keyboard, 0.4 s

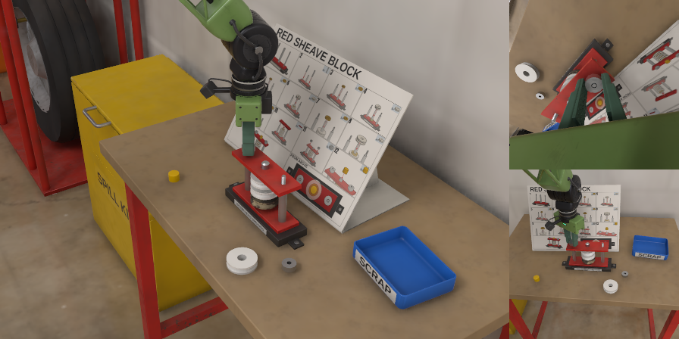R -8 734 1130, 0 100 0, -1 0 100, 25. Base. Camera 857, 0 57 82, 100 -1 0

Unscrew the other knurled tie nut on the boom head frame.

> e35 z10
